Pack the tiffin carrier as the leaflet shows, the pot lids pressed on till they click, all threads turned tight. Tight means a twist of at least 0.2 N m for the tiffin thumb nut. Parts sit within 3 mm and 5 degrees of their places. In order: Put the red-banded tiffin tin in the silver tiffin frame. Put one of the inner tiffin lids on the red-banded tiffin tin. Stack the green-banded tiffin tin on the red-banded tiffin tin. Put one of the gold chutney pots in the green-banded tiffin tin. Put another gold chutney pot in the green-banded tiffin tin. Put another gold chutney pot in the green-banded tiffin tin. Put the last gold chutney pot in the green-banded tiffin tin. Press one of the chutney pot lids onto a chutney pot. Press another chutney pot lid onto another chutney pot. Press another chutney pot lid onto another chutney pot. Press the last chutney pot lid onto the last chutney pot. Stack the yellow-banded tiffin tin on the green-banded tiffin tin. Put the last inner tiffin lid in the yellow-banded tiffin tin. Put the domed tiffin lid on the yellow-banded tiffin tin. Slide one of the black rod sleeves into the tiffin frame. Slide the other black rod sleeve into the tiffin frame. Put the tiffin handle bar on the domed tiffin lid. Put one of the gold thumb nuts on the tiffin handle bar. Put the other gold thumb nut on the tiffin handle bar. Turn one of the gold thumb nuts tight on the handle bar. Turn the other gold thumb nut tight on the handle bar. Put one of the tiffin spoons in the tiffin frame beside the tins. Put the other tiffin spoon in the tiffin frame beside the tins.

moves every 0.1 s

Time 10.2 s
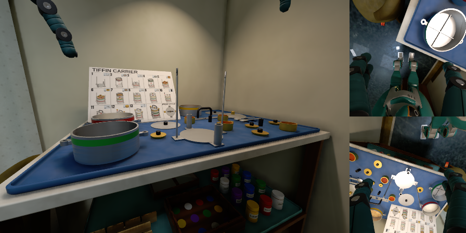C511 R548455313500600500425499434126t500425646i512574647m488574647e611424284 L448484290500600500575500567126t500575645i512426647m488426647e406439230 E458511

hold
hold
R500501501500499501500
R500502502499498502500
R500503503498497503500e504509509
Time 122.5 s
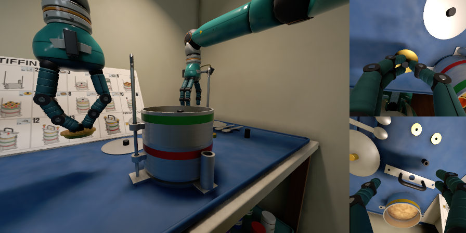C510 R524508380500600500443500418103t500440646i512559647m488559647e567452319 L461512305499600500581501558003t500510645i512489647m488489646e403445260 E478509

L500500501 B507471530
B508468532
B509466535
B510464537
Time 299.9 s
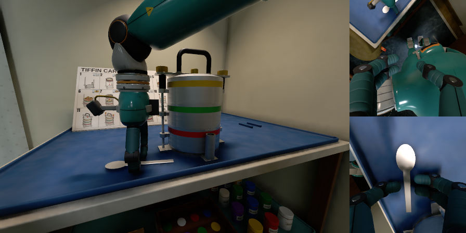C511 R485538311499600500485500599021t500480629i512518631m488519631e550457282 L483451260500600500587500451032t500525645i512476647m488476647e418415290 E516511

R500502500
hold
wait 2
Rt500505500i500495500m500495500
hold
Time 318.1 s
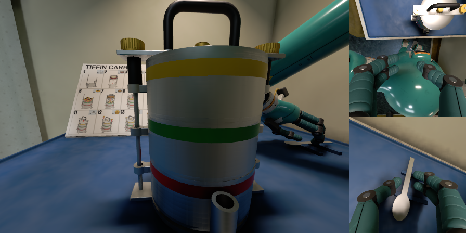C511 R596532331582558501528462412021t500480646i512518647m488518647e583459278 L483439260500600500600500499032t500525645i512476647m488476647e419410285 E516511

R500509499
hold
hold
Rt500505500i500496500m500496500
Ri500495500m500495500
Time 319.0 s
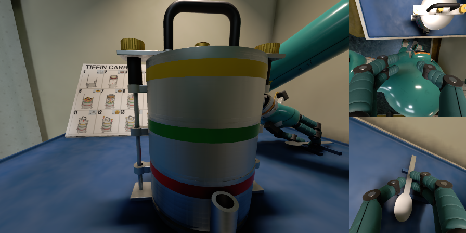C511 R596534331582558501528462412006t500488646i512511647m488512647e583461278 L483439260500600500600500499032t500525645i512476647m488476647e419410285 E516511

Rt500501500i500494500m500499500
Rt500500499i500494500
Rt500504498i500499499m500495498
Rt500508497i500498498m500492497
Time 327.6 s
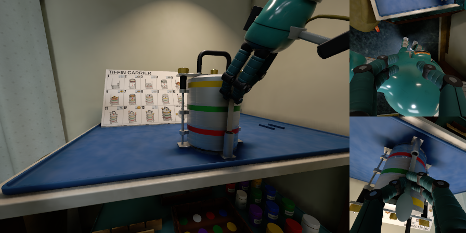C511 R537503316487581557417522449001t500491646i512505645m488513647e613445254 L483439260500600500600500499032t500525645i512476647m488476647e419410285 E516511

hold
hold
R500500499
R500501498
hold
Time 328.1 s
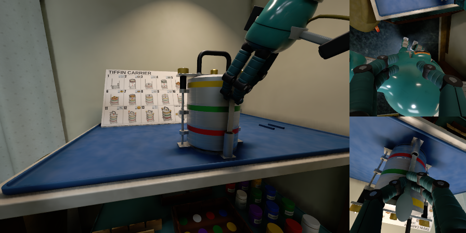C511 R537503315487581557417522449001t500491646i512505645m488513647e613445254 L483439260500600500600500499032t500525645i512476647m488476647e419410285 E516511

hold
hold
hold
R500502501
R500503501
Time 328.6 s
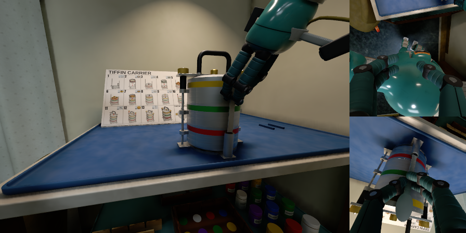C511 R537503315487581557417522449001t500491646i512505645m488513647e613445254 L483439260500600500600500499032t500525645i512476647m488476647e419410285 E516511

R500504500
R500505500
R500506500
R500504500
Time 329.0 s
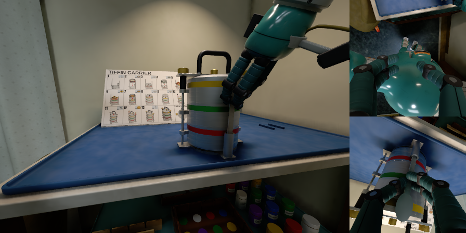C511 R537506315487581557417522449001t500491646i512505645m488513647e613447255 L483439260500600500600500499032t500525645i512476647m488476647e419410285 E516511

hold
hold
R500508500
R500515500499500501500
R500519500e501509503
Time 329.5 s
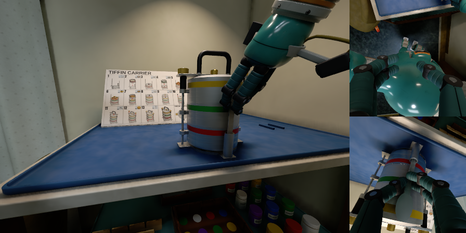C511 R537509315486582556417521449001t500491646i512505645m488513647e614449256 L483439260500600500600500499032t500525645i512476647m488476647e419410285 E516511

R500518501499499501500e501507502
R499516500500499501500
R500512500500500501500
R500510500
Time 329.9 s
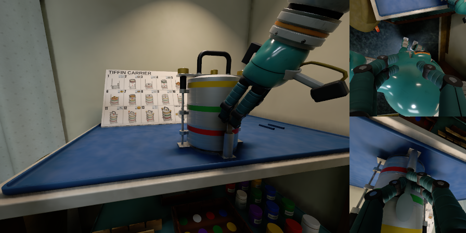C511 R537516315485582556417520448001t500491646i512505645m488513647e614452257 L483439260500600500600500499032t500525645i512476647m488476647e419410285 E516511

R500507501500500501500
hold
hold
Rm500491497
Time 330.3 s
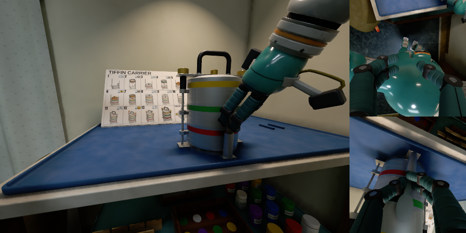C511 R537518315484582556417519448001t500491646i512505645m488513647e614454257 L483439260500600500600500499032t500525645i512476647m488476647e419410285 E516511

hold
Rt500503499m500494498
Rt500501500m500498499
Rt500499500i500501500m500501500
Rt500498500i500503500m500503500
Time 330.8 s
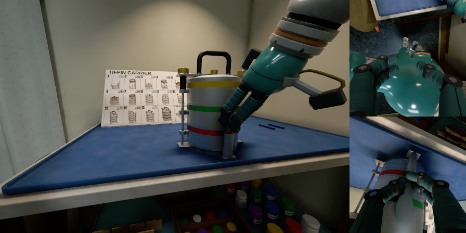C511 R537518315484582556417519448003t500490646i512505645m488513648e614454257 L483439260500600500600500499032t500525645i512476647m488476647e419410285 E516511

Rt500497500i500504500m500503500
Rt500496500i500505500m500504500
Rt500493500i500509501m500505500
Rm500502499
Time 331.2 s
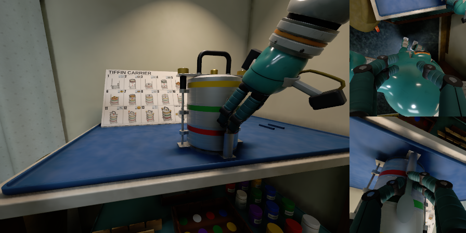C511 R537518315484582556417519448010t500486646i512509645m488517648e614454257 L483439260500600500600500499032t500525645i512476647m488476647e419410285 E516511

Ri500506501
hold
Ri500502501
hold
Ri500501500
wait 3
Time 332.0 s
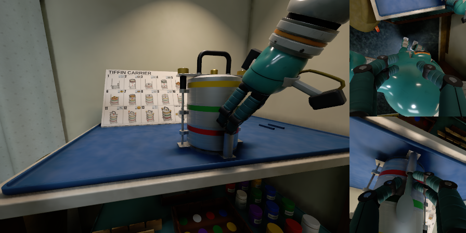C511 R537518315484582556417519448019t500481646i512517646m488518647e614454257 L483439260500600500600500499032t500525645i512476647m488476647e419410285 E516511

R501497494
R502494488t500498499i500502500m500502500
R503491483
R504491481t500497499i500504500m500503500
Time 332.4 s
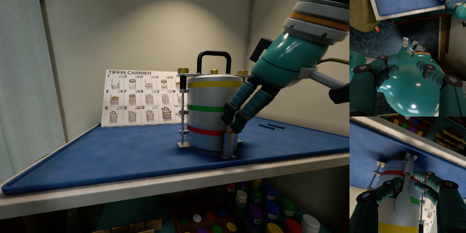C511 R538515311484582556417519448021t500480645i512518646m488519647e616452254 L483439260500600500600500499032t500525645i512476647m488476647e419410285 E516511

R508494479t500493500i500508500m500507500
R511498479t500496500i500505500m500504500e510493484
R514502481t500489500i500511500m500511500
R516505483t500496500i500504500m500504500
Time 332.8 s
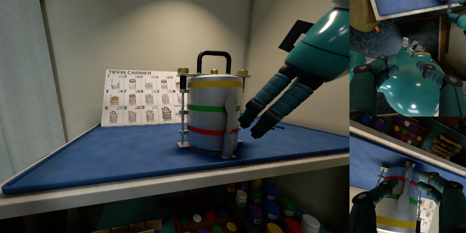C511 R543514301484581556416519448038t500472645i512527647m488527647e621450248 L483439260500600500600500499032t500525645i512476647m488476647e419410285 E516511

R515507486t500489500i500510500m500511500
R513507490t500492500i500508500m500508500
R507504495e508510492
R502502498e506516498
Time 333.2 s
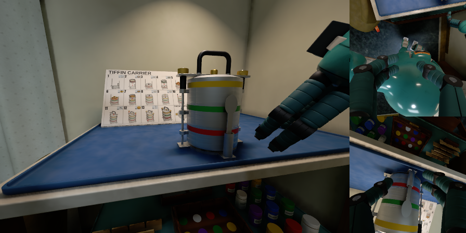C511 R547517298484582556417519448055t500463645i512535647m488535647e625453241 L483439260500600500600500499032t500525645i512476647m488476647e419410285 E516511

R500501500e505521501
Re504524502
Re502522502
Re503522501
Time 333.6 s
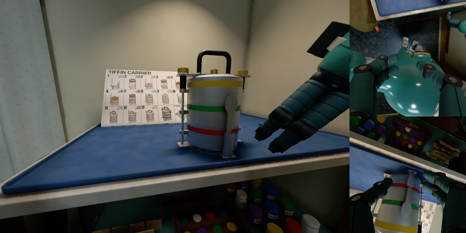C511 R547517297484582555417519448056t500463645i512536646m488536647e627462242 L483439260500600500600500499032t500525645i512476647m488476647e419410285 E516511

R500500499t500498500i500502500m500502500e502533501
R504504496e502551498
R507504496m500502500e502548494
Re501525496
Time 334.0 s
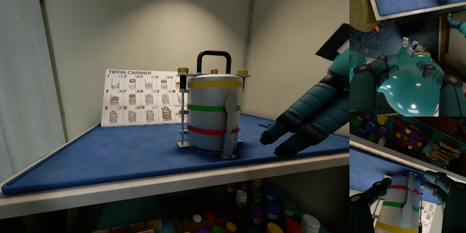C511 R549518296484582555417518448059t500461645i512537646m488537647e628480241 L483439260500600500600500499032t500525645i512476647m488476647e419410285 E516511

hold
hold
hold
hold
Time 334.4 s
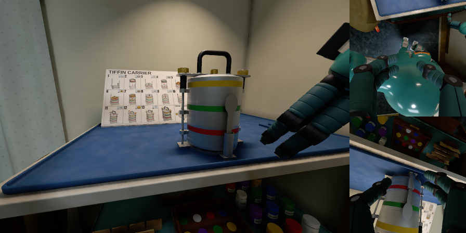C511 R549518296484582555417519448059t500461645i512538646m488538647e628481241 L483439260500600500600500499032t500525645i512476647m488476647e419410285 E516511

hold
hold
hold
hold
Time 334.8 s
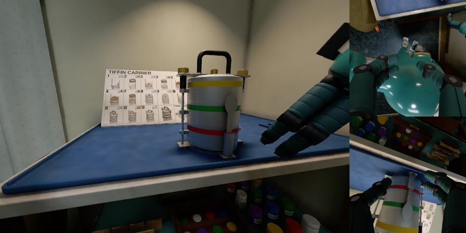C511 R549518296484582555417519448059t500461645i512538646m488538647e628481241 L483439260500600500600500499032t500525645i512476647m488476647e419410285 E516511

hold
hold
hold
hold
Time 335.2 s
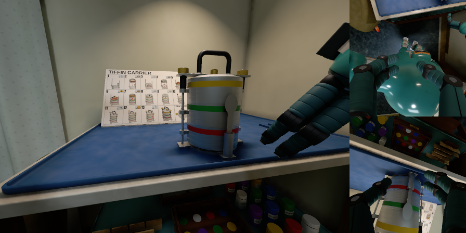C511 R549518296484582555417519448059t500461645i512538646m488538647e628481241 L483439260500600500600500499032t500525645i512476647m488476647e419410285 E516511

done
